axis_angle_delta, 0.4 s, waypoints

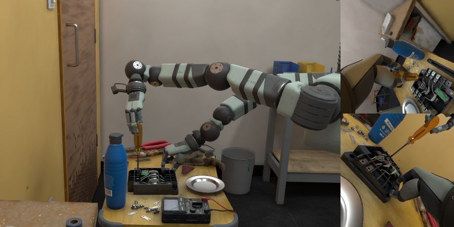R 523 265 31, 22 22 -95, 64 70 31, 7, tips 13 25 104, 13 51 106, 6 38 53, -9 36 46. L 555 391 201, -19 -8 -98, 54 -84 -4, 16, tips 12 -24 104, 19 -50 105, 5 -55 105, -9 -36 47. Camera -260 1230 566, 61 -75 -26, -77 -63 3

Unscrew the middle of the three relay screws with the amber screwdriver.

right position: 0.0 0.0 -0.3; gripper: 0.0; thumb: 0.3 2.0 -0.7; index: 0.5 -2.4 -1.2; middle: 0.0 0.0 0.0; ring: 0.0 0.0 0.0
left position: 0.1 0.0 1.4; rotation: -0.07 -0.02 -1.00 6.5; gripper: 0.1; thumb: 0.1 -1.8 -0.6; index: -0.1 0.4 -0.1; middle: 0.0 1.4 -0.6; ring: 0.0 0.0 0.0
